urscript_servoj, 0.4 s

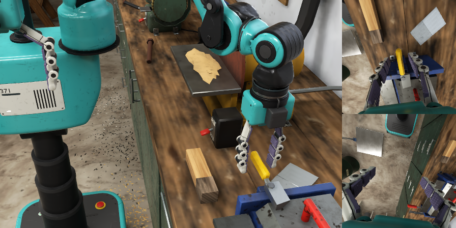R joints -27 20 111 0 90 27, 499 62 1253, 0 0 -100, 0 100 0, 116. L joints 33 46 136 0 90 -30, 519 502 1051, 0 1 -100, -5 100 1, 53. Torso joints 349. Camera 1062 212 1567, -81 16 -56, 19 98 1
servoj([-0.4741, 0.3418, 1.9433, -0.0007, 1.5700, 0.4741]) # right
rq_move(0) # right
servoj([0.5837, 0.7995, 2.3675, -0.0061, 1.5668, -0.5292]) # left
rq_move(139) # left
set_torso([0.349])

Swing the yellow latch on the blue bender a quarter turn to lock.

servoj([-0.4739, 0.3410, 1.9434, -0.0007, 1.5698, 0.4738]) # right
servoj([0.5842, 0.6756, 2.2196, -0.0028, 1.5660, -0.5262]) # left
rq_move(2) # left
